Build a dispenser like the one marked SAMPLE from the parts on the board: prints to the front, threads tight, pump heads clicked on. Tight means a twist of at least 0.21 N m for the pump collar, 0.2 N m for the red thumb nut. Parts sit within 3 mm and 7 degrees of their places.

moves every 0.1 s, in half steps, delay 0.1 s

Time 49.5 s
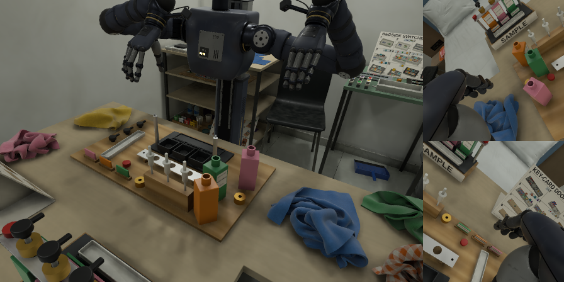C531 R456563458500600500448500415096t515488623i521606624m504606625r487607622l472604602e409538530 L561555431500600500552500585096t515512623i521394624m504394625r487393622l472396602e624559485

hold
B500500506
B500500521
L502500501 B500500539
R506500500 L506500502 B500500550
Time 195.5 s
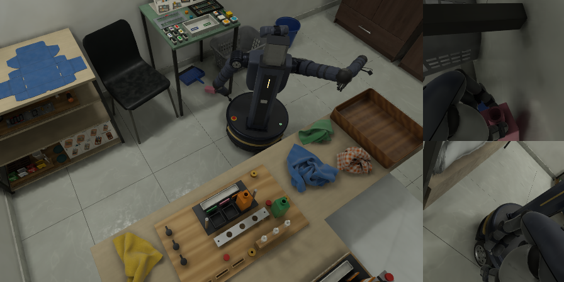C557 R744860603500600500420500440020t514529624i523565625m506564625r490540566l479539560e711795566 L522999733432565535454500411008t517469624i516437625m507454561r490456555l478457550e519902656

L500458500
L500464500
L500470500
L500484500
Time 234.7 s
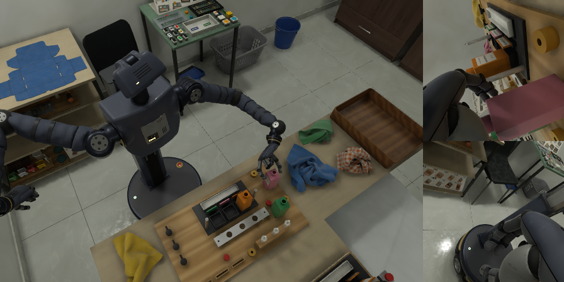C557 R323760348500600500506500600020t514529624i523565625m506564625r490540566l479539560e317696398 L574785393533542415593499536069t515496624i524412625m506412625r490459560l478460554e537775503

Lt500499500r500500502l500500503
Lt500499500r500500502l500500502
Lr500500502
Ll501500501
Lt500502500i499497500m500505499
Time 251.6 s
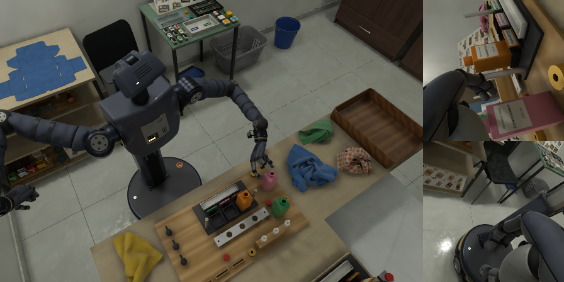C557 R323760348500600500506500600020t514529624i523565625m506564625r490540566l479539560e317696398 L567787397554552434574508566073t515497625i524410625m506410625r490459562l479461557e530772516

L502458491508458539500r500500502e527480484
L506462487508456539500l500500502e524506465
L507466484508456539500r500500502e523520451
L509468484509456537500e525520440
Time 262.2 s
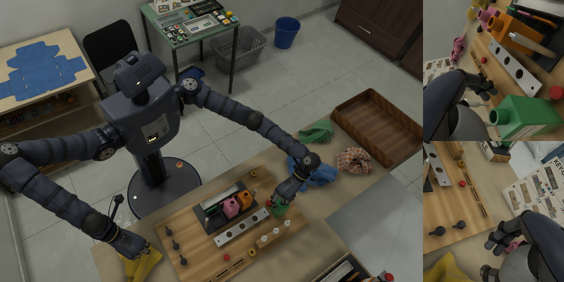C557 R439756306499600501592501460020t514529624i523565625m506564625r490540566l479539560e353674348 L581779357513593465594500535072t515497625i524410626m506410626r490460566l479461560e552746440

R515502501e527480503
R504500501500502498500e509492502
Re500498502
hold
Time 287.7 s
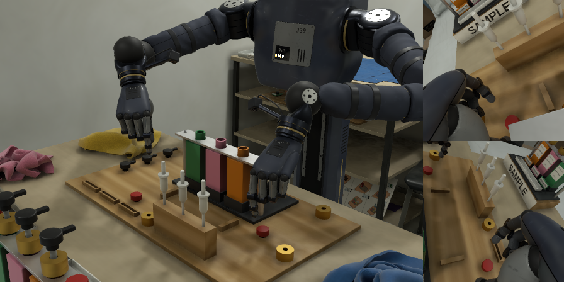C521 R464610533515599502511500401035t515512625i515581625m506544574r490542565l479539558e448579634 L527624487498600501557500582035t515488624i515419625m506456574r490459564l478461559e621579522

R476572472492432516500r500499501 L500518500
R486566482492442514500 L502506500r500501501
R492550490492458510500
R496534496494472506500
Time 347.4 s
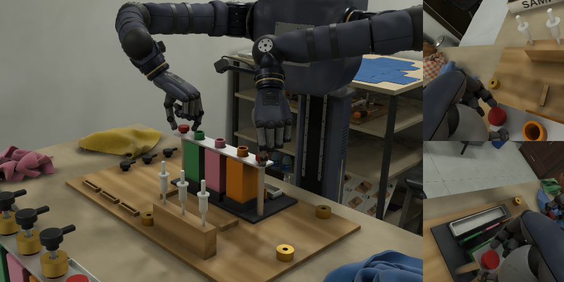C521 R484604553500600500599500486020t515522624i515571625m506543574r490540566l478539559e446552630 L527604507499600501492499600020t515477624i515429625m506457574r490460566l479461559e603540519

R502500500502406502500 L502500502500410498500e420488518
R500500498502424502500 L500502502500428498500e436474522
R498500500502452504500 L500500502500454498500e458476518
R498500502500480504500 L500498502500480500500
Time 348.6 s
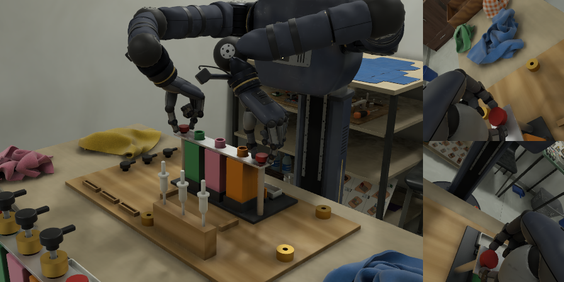C521 R484604553500600500583500556015t515525624i515567626m506543574r490540566l478539559e458553613 L527604507501600500428500570013t515473625i515432625m506457574r490460566l479461559e585535524

R500500500500508500500t500499500i501494500 L500500500500508500500t500499500i500501500
R500500500500522500500t501507499i501492498 L500500502500522500500t502484495i502514496m500500499r500500499l500500499
R500500500500542500500t502522494i503479492m500500498r500500497l501500498e474498532 L500500502502540502500t503469488i504527489m500500497r500500497l500500497
R498500500500570500500t504535486i506468483m500500497 L500500500502564502500t504462482i506536482
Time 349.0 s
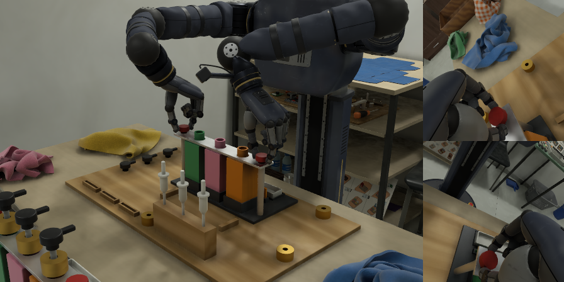C521 R484604553500600500589500545012t515526624i515563626m506543574r490540566l478539559e457553615 L527604507500600500438500578010t516471624i515434625m506457573r490460565l479461559e587535523

R498500500500594500500t505537484i508464481m500500497r500500497l501500497e448492578 L500500500500584500500m500500497r500500497l501500498e566486490
R498500500500606500500t505538483i508464480m500500497r500500497 L500498500500592500500t504463483m500500497r500500497l501499498
R498500502498608500500m500500497r500500497l501500498 L500498500500592502500i506536482m500500497l501499498e584498492
R498500502498606500500i507464481m500500497r500500497l500500498 L500500500500592502500m500500497r500500497l500500498
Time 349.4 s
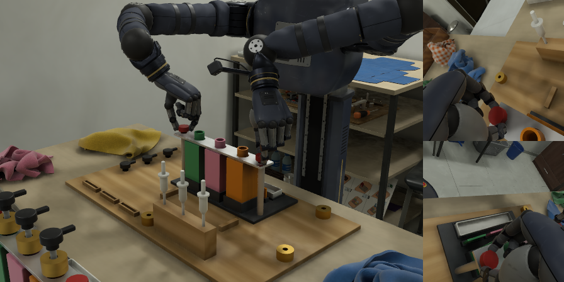C521 R484604553499600501598501480010t514528624i515562625m506543570r490540562l479539556e447551628 L527604507501600501493499600009t515469624i517435625m506456569r490460561l479460555e600532521

R500500502498602500500m500500497r500500497l500500498e476452572 L500500500500590502500m500500497l500500498e584508498
R500500502498590498500e492434550 L500500500500578500500m500500497r500499497l500500498
R500500502498578498500m500500497r500501497l500501498 L500498500500566500500
R500500502500570500500 L500498500500562502500m500499498l500499498
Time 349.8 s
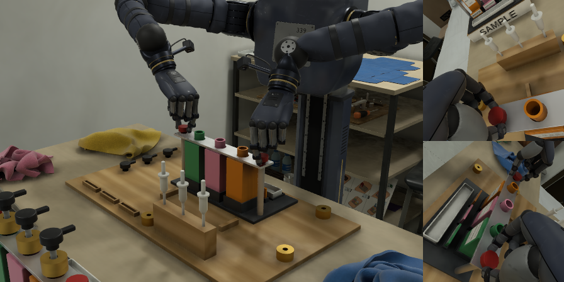C521 R484604553500600500562500422010t512528624i516562625m506543567r490540559l479539553e442542643 L527604507501600500552500585009t514469624i516435625m506456565r490460558l479460553e616534521

R500498504500566500500e520426504 L500500500502558502500m500499498r499499499
R500500504500564500500t509537484m500501498r499501499l500501499e520442496 L500498502502556500500
R500500504500562500500e508480496 L500500502500554500500
R500500504500560500500e498512492 L500500502500554500500r500499499
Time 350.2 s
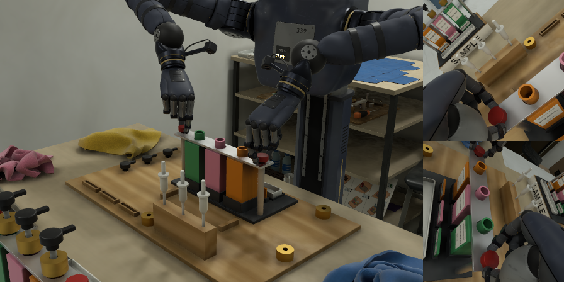C521 R484604553500600500519500402010t511529624i516563626m506544564r490541557l478541552e445529645 L527604507501600501583499556009t514469624i516435625m506455563r490459557l478459551e625537521

R500500504500560502500t510536484m500501499r500502499l500501499e500516484 L500498502500554500500
R500500504500558502500 L498498502500554502500
R502500504500552502500 L500498502500550502500
R502500504500546500500 L500498502500548500500
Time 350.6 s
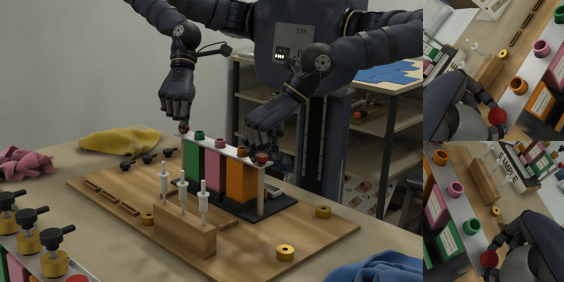C521 R484604553500600500477500403010t513529624i516563626m506545563r490543556l478542551e446531642 L527604506500600501598500521009t515470624i515435625m506455563r490458556l478459551e628540521

R502500504500544500500 L500498504500546500500
R502500504502544500500 L500498504500546500500
R504500504502544502500e522486462 L500498504500544502500e484516494
R504500504500544502500 L500498506500544500500
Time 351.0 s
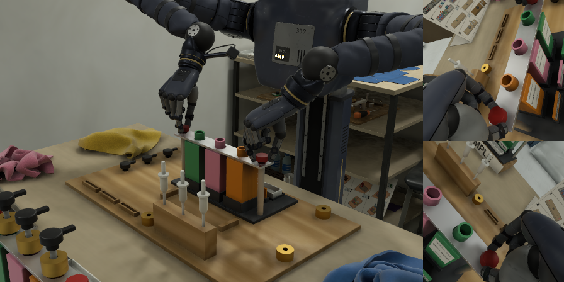C521 R484604553500600500447500415010t513529624i516563626m506545563r490543556l478542551e448530636 L527604506500600501599500488009t517470624i515435625m506455563r490458556l478459551e627545520

R504500506500546500500 L500498506500546500500
R502500504502546500500t510537483 L500498506500546500500
R502500504502544500500e526492462 L500498508500546500500
R504500504500544500500 L502498508500546500500
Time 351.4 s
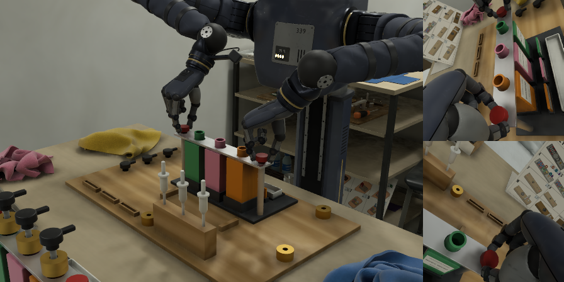C521 R484604553500600500425500433010t513529624i516563626m506545563r490543556l478542551e453529628 L526604506500600500592500461009t520470624i515435625m506455563r490458556l478459551e622548519

R504500504500546500500 L502498508500546500500t498464482r500499499
R504500504502546500500 L502498508500546498500
R504500504502544502500 L502498508500546498500e458502498
R504500504502538502500 L502498506500540498500t495464483e458498498
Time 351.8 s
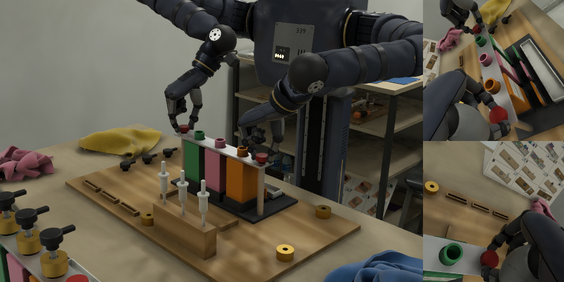C521 R484604553500600500407500464010t513529624i517563626m506545563r490543556l478542551e458528621 L526604506499600500573501431009t522469624i515435625m506455563r490457556l478459551e615551518

R504498506500522500500 L502498506500524498500
R504498506500502500500 L504498506500502498500
R504500506502480500500t514537483i506464481 L504498506500480498500t492465483
R504500504502470500500 L504498506500472498500
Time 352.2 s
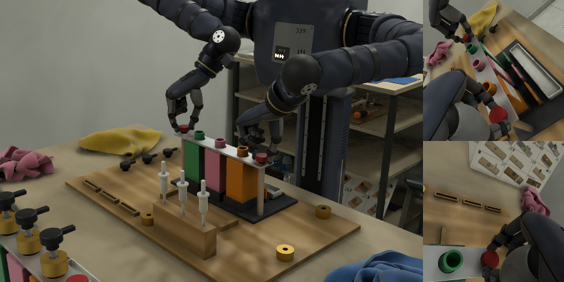C521 R484604552500600499403499475010t512529624i517563626m506545563r490543556l478542551e460529618 L526604506499600501564501423008t522469624i515435625m506455563r490457556l478459551e611551517

R504498506500480500500 L502498506498482498500
Li507537481
R504500504 L502498504
hold
R504500504502508500500 L502498504500508500500
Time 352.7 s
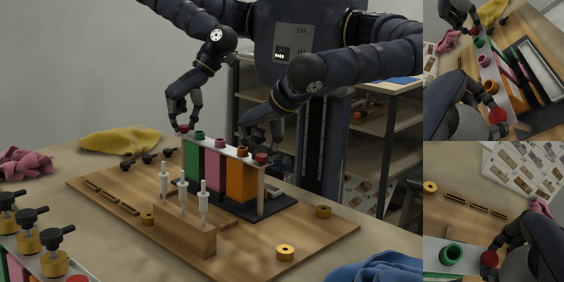C521 R484604553499600499408499462010t515529624i515563626m506545563r490543556l478542551e458529621 L527604506500600501574500432009t519469624i515435625m506455563r490457556l478459551e614551518

R504500504502524500500e516496482 L500500504500524500500
R504500504500536500500 L500500504500538498500t495464483
R504500504500542500500 L500500504498544498500
R504500504500544500500 L502500504498544498500e456496502
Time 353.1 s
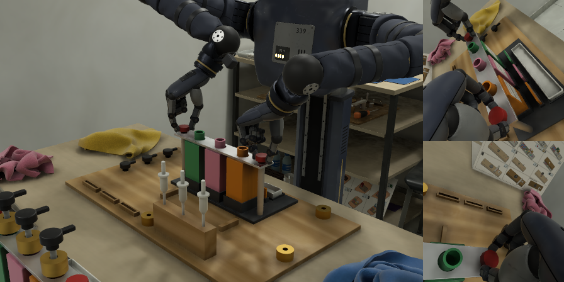C521 R484604553499600500403499475010t515529624i515563626m506545562r490543556l478542551e460529618 L526604506499600501563501423009t519469624i515435625m506455563r490457556l478459551e610552517

R504500504502544500500 L502500504500544498500t492464483
R504500504502538500500 L502500504500538498500
R504500504502522500500 L500500502498522500500
R504500504500502500500 L498500502498504500500
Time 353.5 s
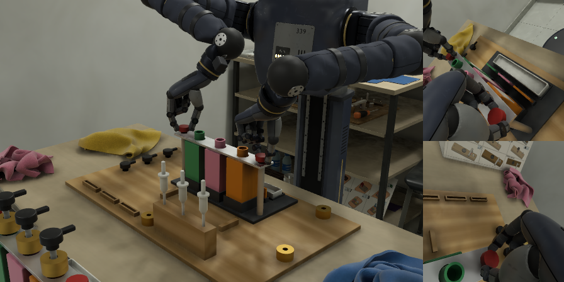C521 R484604553499600500400499504010t514529624i516563626m506545562r490543556l478542551e464531613 L527604507500600501539501408009t520469624i515436625m506456563r490457556l478459551e602552518

R504500504500480500500e494490510 L498500502498482498500
R504500504502472498500 L496500500498472498500
R504500502502482498500 L496500500498480500500
hold
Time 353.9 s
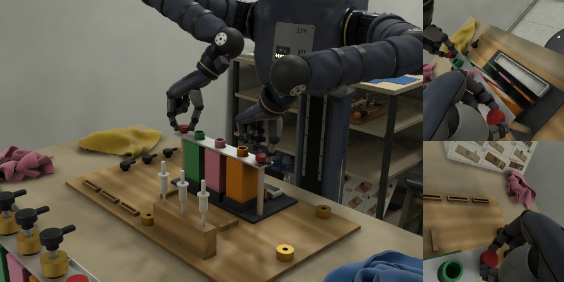C521 R484604553499600500400499495010t516529624i515563626m506545562r490543556l478542551e463530615 L527604507500600501546501411009t517470624i516436625m506456563r490457556l478459551e605552518

hold
R504500502500512500500t508536483i508464482 L496500498500496498500t496468486i505531485
R504500502500526500500 L496500498500492498500t497486496i502514496
R504500500500532500500 L496500498498492500500t500501500i500499500
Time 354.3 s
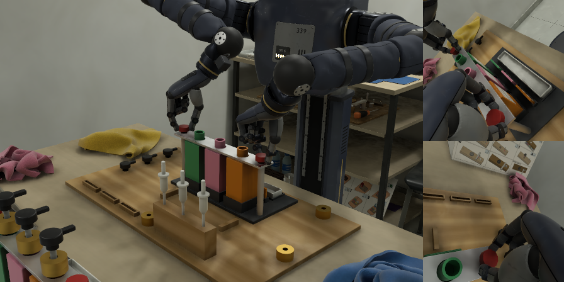C521 R484604553499600500400499496010t517529624i515563626m506545562r490543556l478542551e463530615 L527604507500600501550501413009t516470624i516436625m506456563r490457556l478459551e606552518

R504500500502532500500 L496498498498492500500t500501500i500498500
R504500502502532500500 L498498500498492500500t499502500i500497500
R502500502500532498500 L500498500498494498500t499503499i500497500
R504500504500522498500 Lt498506499i499495500m500501504r500501504l500500502
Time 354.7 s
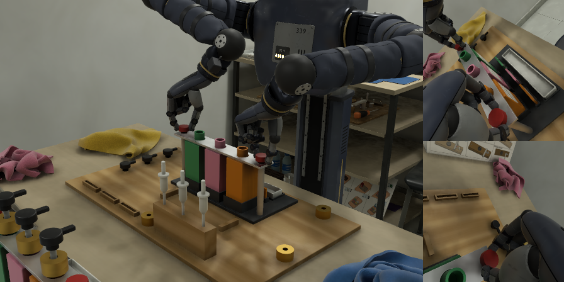C521 R484604553499600500402499518010t513529624i515563626m506545562r490543556l478542551e465532611 L526604507500600501555501416014t517473625i516434625m506456563r490457556l478459551e607552517

R504500504 L500498502500498500500t498504499i499497500m500500506l500501503
Lt499502500m500500506r500502507l501502506
Lm500500506
Lm500501505r500500503l500500503
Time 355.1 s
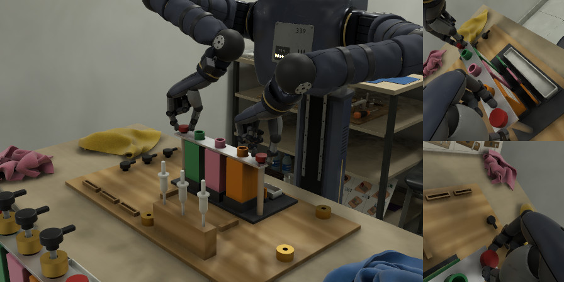C521 R484604553500600499404500527010t512529624i516563626m506545562r490543556l478542551e466532610 L526604507500600501556501417020t515478624i515430625m506456568r490459560l478460555e608552517

Lm500500502r500500502l500500502
Rt514537483 Lt500499500m500500502r500500502l500500502
L504498502
Lr500500501
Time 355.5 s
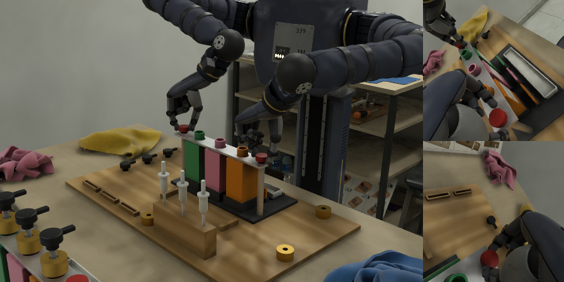C521 R484604553500600499404500527010t512529624i515563626m506545562r490543556l478542551e466532610 L526604507500600501556500417020t515478624i515430625m507457573r490459565l479461558e608552517

hold
hold
R504500504502514500500t515537482e508498494
R504500504502526500500
R504500502500530500500
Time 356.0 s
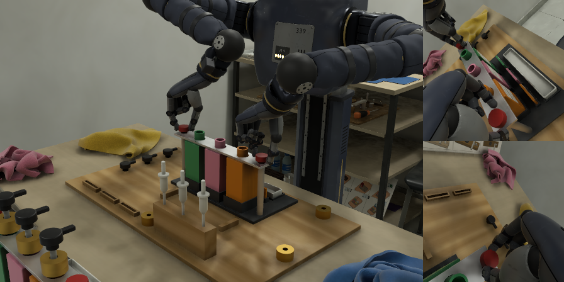C521 R484604553499600500404500529010t512529624i516563626m506545562r490543556l478542551e467532609 L527604507500600501556500417019t515477624i515430625m507457574r490459565l478461559e608552517

R504500502500528500500
R504500502500518498500
R504500502502510498500
hold
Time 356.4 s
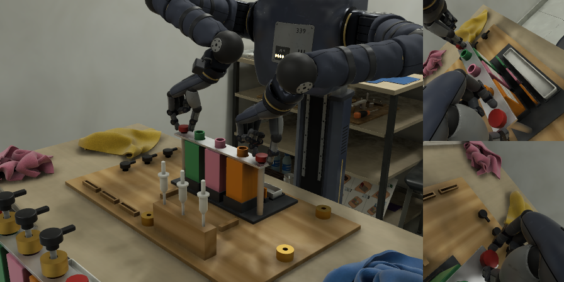C521 R484604553499600500411500545010t512529624i515563626m506545562r490543556l478542551e468534608 L527604507500600501556500417019t515477624i515430625m507457574r490459565l478461559e608552517

R502500498500502500500
hold
hold
R500500498500514500500e512490494
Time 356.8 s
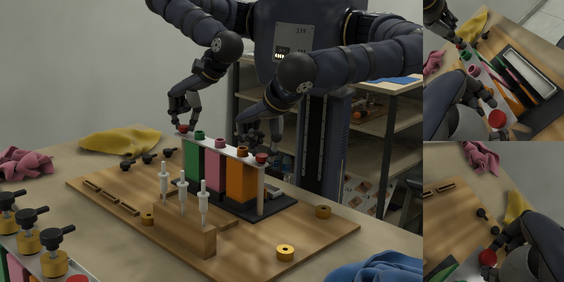C521 R484604554500600500411500546010t514529624i515563625m506545562r490543556l478542551e468534607 L527604507500600500556500417019t515477624i515430625m507457574r490459565l478461559e608552517

R500500498500528500500e520486488
R500500498500534500500
R500500496500534500500t515536482
R498500494500534500500e518498488
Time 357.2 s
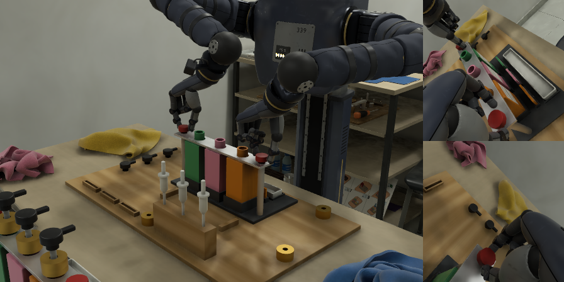C521 R484604554500600500421499561009t514530624i515563625m506545562r490543556l478542551e471532606 L527603507500600500556500417019t515477624i515430625m507457574r490459565l478461559e608552517

R496500494498532500500e522484490
R494500492498522500500
hold
Rt500532485i507468482
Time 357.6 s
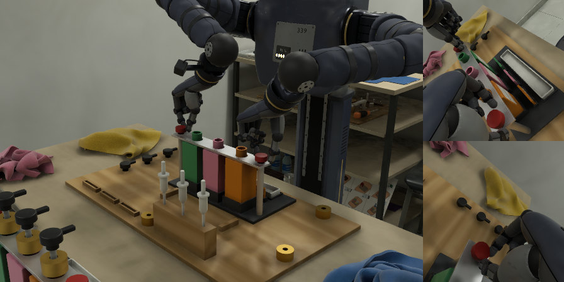C521 R485604554500600500432500573000t520535622i516556624m507545562r490543556l478542551e474531604 L527603507500600500556500417019t515477624i515430625m507457574r490459565l478461559e608552517

Ri505479488
Ri505478487
Rt493492503i498507504m500498512r500497510l501497509
R490500500500500502500i499506504
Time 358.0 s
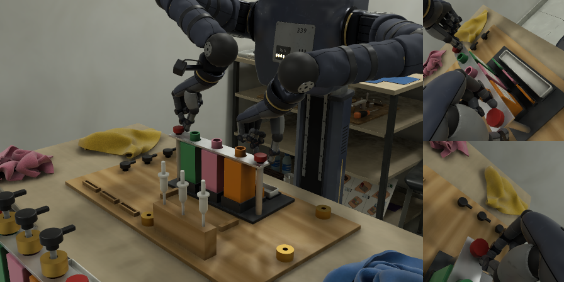C521 R485604553500600500433500574000t522540622i518547622m507545563r490543556l478542551e474531604 L527603507500600500556500417019t515477624i515430625m507457574r490459565l478461559e608552517

R494500500t494494502i498513503m500500506r500499505l500499504 L498500500
R502500502i498515503m500501502r500500502l500500502 L498496500
R508496502i498514501 L498490500
R510490502i499506500r500500502 L498482500
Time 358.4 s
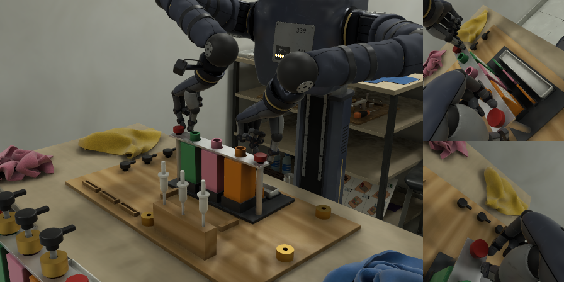C521 R485604554500600500433500574004t515533624i516561626m507544573r490540565l478539559e474531604 L527603507500600501556500417019t515477624i515430625m507457574r490459565l478461559e608552517

R506484502500496500500i500499500 L496474494500494500500
R502482502500484500500 L484468480500480500500
R498484500500468500500i500497500 L468470462500462500500e486480502
R496486498500452500500 L450476442500444500500e474478502
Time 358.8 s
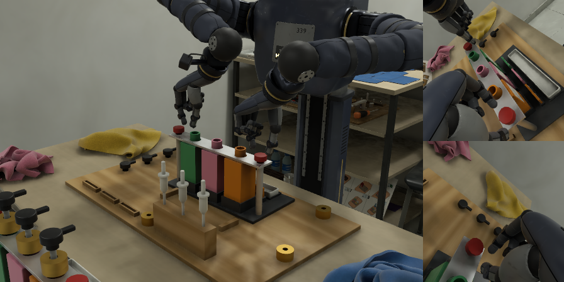C521 R486601554499600500429500571006t515533624i515562626m507544574r490540566l478539560e475529604 L525598505500600501561501421019t515477624i515430625m507457574r490459565l478461559e608550518

R494486498500436500500 L440482428498432500500
R492488496500422500500 L436488424498430500500
R490490496500412500500e470468544 L436492422498428500500
R488494498500410500500 L434496422498428500500
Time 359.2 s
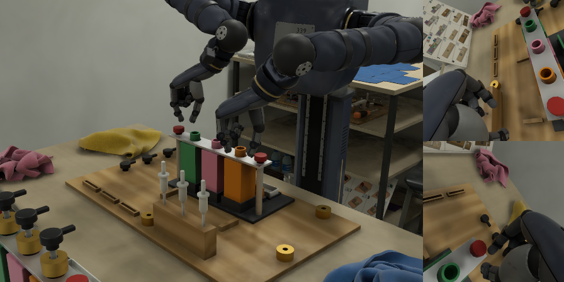C521 R485598553500600500403500525005t515533624i515561625m507544574r490540566l478539560e471524610 L512594489500600501593500462019t515477624i515430625m507457574r490459565l478461559e601546518

R488496498500410500500 L438500426498432500500
R490498496500410500500 L446506434498440500500e442492516
R492500496500410500500e450498566 L458512448496452500500
R492502498500410500500e448504570 L470512464496466500500
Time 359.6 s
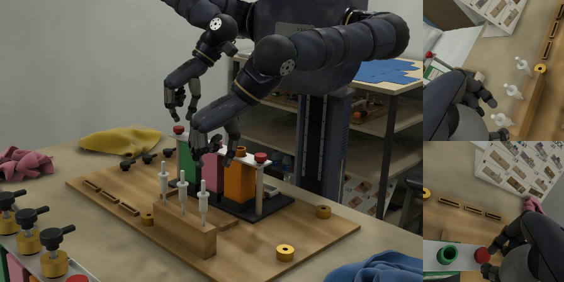C521 R483597552500600500409500459005t515533624i515561625m507544574r490540566l478539560e462521621 L500594474500600501600499508019t515477624i515430625m507457574r490459565l478461559e588545521

R494502498500408500500e448514572 L484512480498478500500
R494504498500408500500 L494506490
R494506498500418500500
R494504498498436498500e472520546
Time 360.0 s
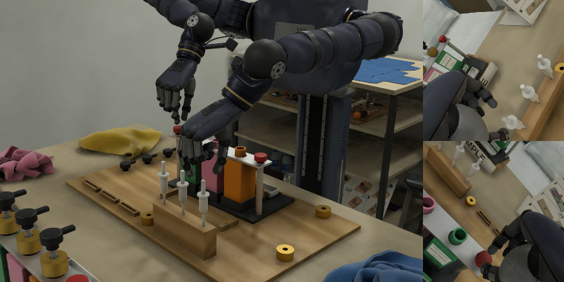C521 R482598552499600500454500411005t515533624i515561625m507544574r490540566l478539560e451523636 L497596470500600500598500521019t515477624i515430625m507457574r490459565l478461559e582545523

R496502500498458498500
R498500500 L502500500
R500500500500496500500
hold
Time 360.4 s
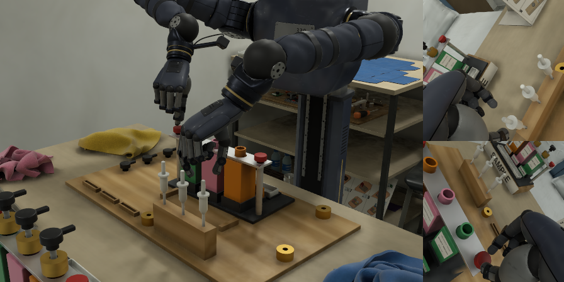C521 R481598551499600500478499402005t515533624i515561625m507544574r490540566l478539560e447526642 L497596471501600500598500521019t515477624i515430625m507457574r490459565l478461559e582545523

hold
hold
R500500500
L498500500
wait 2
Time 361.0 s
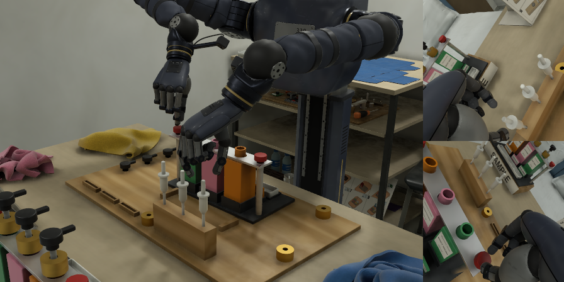C521 R481598551499600500478499402005t515533624i515561625m507544574r490540566l478539560e447526642 L497596470500600500598500521019t515477624i515430625m507457574r490459565l478461559e582546523

hold
Rt500499501i500502501m500500501 L500500500
Rt499491502i500512502m499501507
Rt499476502i501525502m498509530
Rt500464499i504531500m498534546
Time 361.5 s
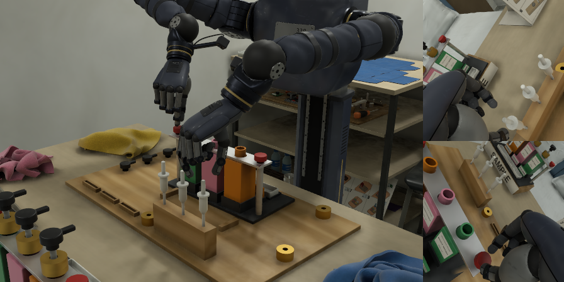C521 R481598551499600500478499402010t515530625i515565627m506544576r490540566l478539560e447526642 L497596470500600500598500521019t515477624i515430625m507457574r490459565l478461559e582546523

Rt501466497i507530497m498556540
Ri506520497m502549519
Rt500490498i504510498m502528503
Rt500497499i502503499m502511499
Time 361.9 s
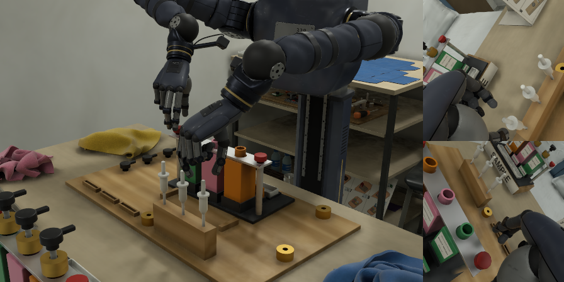C521 R481598551499600500478500402093t515491624i522603625m504595627r490540566l478539560e447526642 L496596470500600500598500521019t515477624i515430625m507457574r490459565l478461559e582546523

hold
R500502500t500505501i501492501m500497499
Rt500509501i500492501
R500504500502500498500t500509501i500494500m500495500
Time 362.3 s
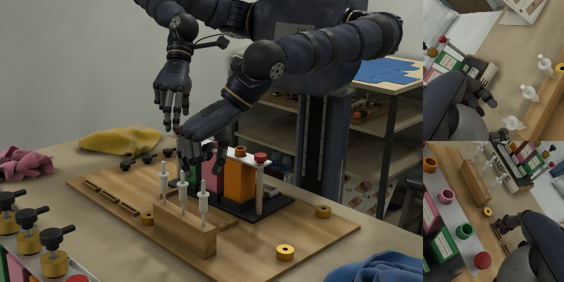C521 R481599551499600500478499402096t515489623i524603625m506605625r490540566l478539560e447526642 L496596470500600500598500521019t515477624i515430625m507457574r490459565l478461559e582546523

R500506500t500506500i500495500m500494500
R502508500t500506500i500495500
R500510500t500506500i500494500m500495500
R500510502t500506500i500495500m500495500
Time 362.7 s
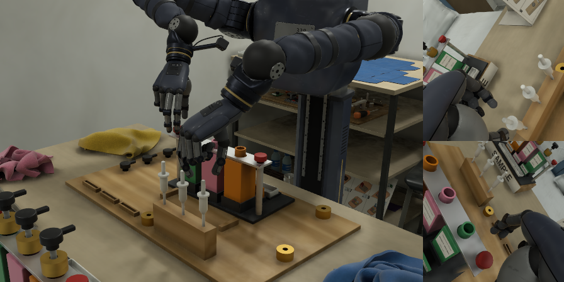C521 R481600551500600501478501402081t515500624i524594625m506597625r490540566l478539560e447527642 L496596470500600500598500521019t515477624i515430625m507457574r490459565l478461559e582546523

R500508502t500506500i500495500m500495500
R500508500t500506500i500495500m500495500
R500508500t500505500i500495500m500495500
R500508500t500505500i500495500m500495500
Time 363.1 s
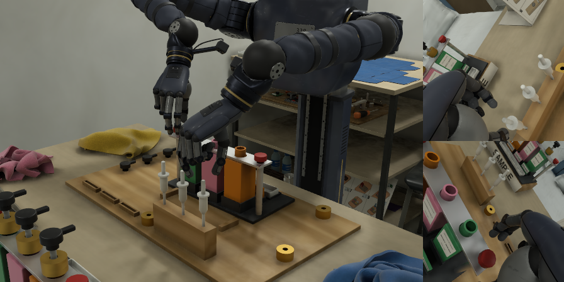C521 R481602551500600500478500402067t515507624i524587625m506591625r490540566l478539560e447528641 L496596470500600500598500521019t515477624i515430625m507457574r490459565l478461559e582546523

R500506500t500505500i500495500m500495500
R500506500t500504500i500495500m500495500
Rt500504500i500495500m500495500
R500502500t500504500i500495500m500495500
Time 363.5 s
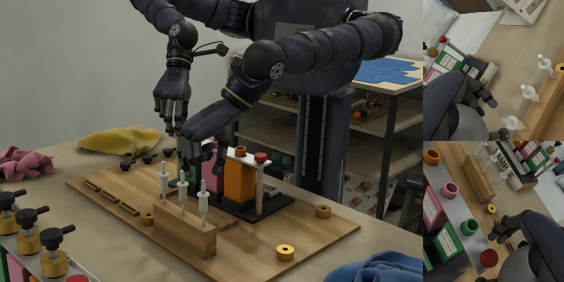C521 R481603551500600501478501402055t515513624i524581625m506585625r490540566l478539560e447529641 L497596470500600500598500521019t515477624i515430625m507457574r490459565l478461559e582546523

Rt500504500i500495500m500495500
Rt500503500i500495500m500495500
R500500502t500503500i500495500m500495500
Rt500503500i500495500m500495500
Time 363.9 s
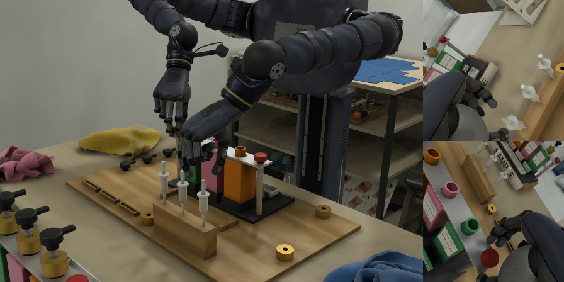C521 R481604551500600501478501402044t515517624i524574625m506578625r490540566l478539560e447529641 L497596470500600500598500521019t515477624i515430625m507457574r490459565l478461559e582546523

Rt500504500i500495500m500495500
Rt500504500i500495500m500495500
Rt500504500i500495500m500495500
Rt500504500i500495500m500495500
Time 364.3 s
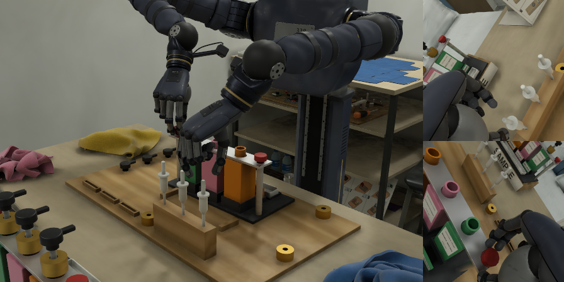C521 R481604551500600501478501402033t515521624i524568625m506572625r490540566l478539560e447529641 L496596470500600500598500521019t515477624i515430625m507457574r490459565l478461559e582546523

Rt500504500i500499500m500495500
Rt500504500i500501500m500495500
Rt500504500m500495500
Rt500504500m501500500
